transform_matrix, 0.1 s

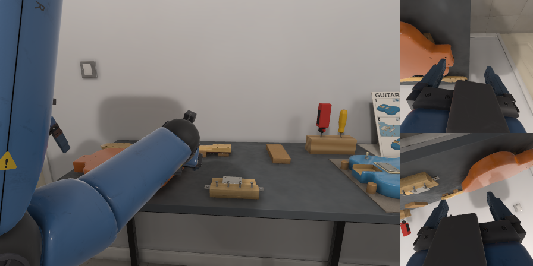R 423 -91 140, 67 49 -56, -48 86 19, 94. L 388 402 133, 38 14 -91, -16 98 9, 94. Base. Camera -78 -424 391, 86 44 -27, 45 -89 -2
right matrix: -0.570 -0.476 0.669 0.423 -0.141 0.859 0.492 -0.091 -0.809 0.186 -0.557 0.140; gripper: 0.094
left matrix: -0.910 -0.156 0.383 0.388 -0.109 0.984 0.140 0.402 -0.399 0.086 -0.913 0.133; gripper: 0.094
base: 0.000 0.000 0.000

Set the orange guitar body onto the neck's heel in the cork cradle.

right matrix: -0.570 -0.476 0.669 0.423 -0.141 0.860 0.491 -0.091 -0.809 0.186 -0.557 0.140
left matrix: -0.911 -0.156 0.383 0.388 -0.109 0.984 0.140 0.403 -0.398 0.086 -0.913 0.133
base: 0.036 -0.023 0.065
